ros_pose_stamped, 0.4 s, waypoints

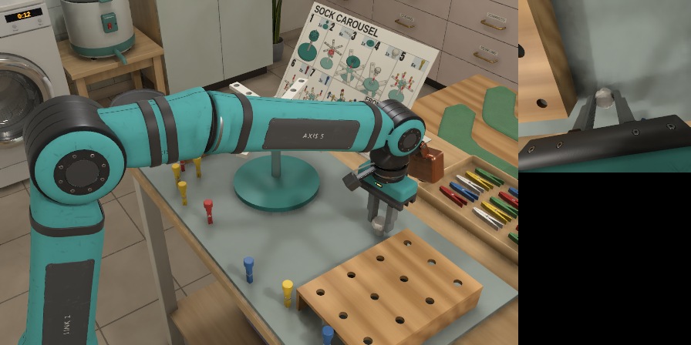R 740 104 49, 0 0 -100, -40 92 0, 32. Camera 297 -625 807, 20 77 -61, 96 -27 -3
pose: {position: {x: 0.7400, y: 0.1038, z: 0.0494}, orientation: {x: 0.205, y: -0.979, z: -0.001, w: 0.001}}
gripper: {position: 0.0320}

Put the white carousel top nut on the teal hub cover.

pose: {position: {x: 0.7353, y: 0.1212, z: 0.1245}, orientation: {x: 0.414, y: -0.910, z: -0.010, w: -0.021}}
gripper: {position: 0.0005}
